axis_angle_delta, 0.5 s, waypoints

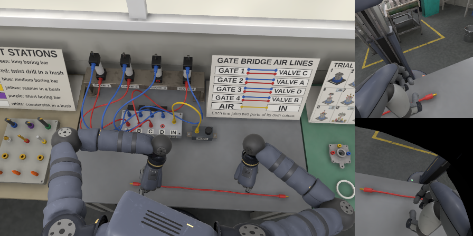R 320 -324 81, 16 -30 -94, -91 31 -25, 7, tips 18 31 106, 18 63 108, 6 44 74, -10 40 66, -21 39 60. L 283 105 82, 3 37 -93, 100 3 5, 10, tips 17 -29 107, 18 -65 108, 7 -44 74, -10 -40 66, -22 -40 59. Base. Camera 82 -48 1191, 40 2 -92, 5 -100 0

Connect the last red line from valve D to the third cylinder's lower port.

right position: -4.7 -10.4 -3.9; rotation: -0.31 0.67 0.68 24.8; gripper: 0.7; thumb: 0.0 0.0 0.0; index: 0.0 0.1 0.0; middle: 0.0 0.0 0.0; ring: 0.0 0.0 -0.1; little: 0.0 0.0 0.0
left position: 0.5 -0.5 -4.1; rotation: 0.56 0.55 -0.62 4.5; gripper: 1.0; thumb: 0.0 0.0 0.0; index: 0.0 0.0 0.0; middle: 0.0 0.0 0.0; ring: 0.0 0.0 -0.1; little: 0.0 0.0 0.0
base: 0.0 0.0 0.0
